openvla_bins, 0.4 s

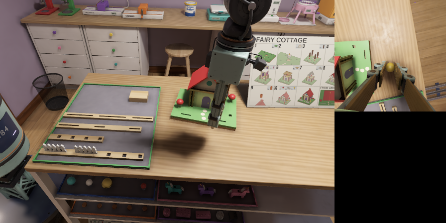R 156 17 660, -4 76 65, -42 58 -70, 28. Camera 578, 2 -75 -66

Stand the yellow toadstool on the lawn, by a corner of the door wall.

189 93 176 129 136 134 0
